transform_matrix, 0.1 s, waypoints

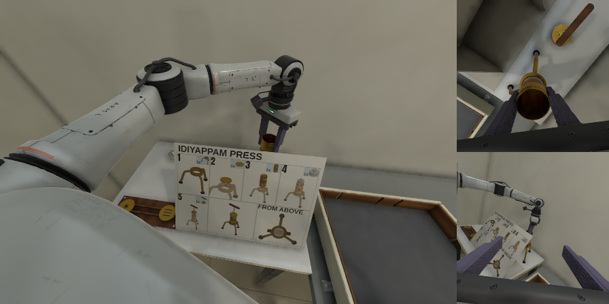R 328 -312 1178, 49 86 -15, 87 -47 17, 128. L 582 120 972, 0 0 -100, 42 91 0, 58. Base. Head 30 45. Camera 141 41 1356, 62 35 -70, 49 -87 0
right matrix: -0.079 0.866 0.494 0.328 0.215 -0.469 0.856 -0.312 0.973 0.174 -0.149 1.178; gripper: 0.128
left matrix: -0.910 0.415 -0.001 0.582 0.415 0.910 0.001 0.120 0.001 0.000 -1.000 0.972; gripper: 0.058
base: 0.000 0.000 0.000
head: 0.518 0.779

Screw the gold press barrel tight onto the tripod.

right matrix: -0.080 0.866 0.494 0.328 0.215 -0.468 0.857 -0.312 0.973 0.175 -0.149 1.178
left matrix: -0.871 0.492 -0.001 0.583 0.492 0.871 0.001 0.119 0.002 0.001 -1.000 0.973; gripper: 0.070
head: 0.504 0.774
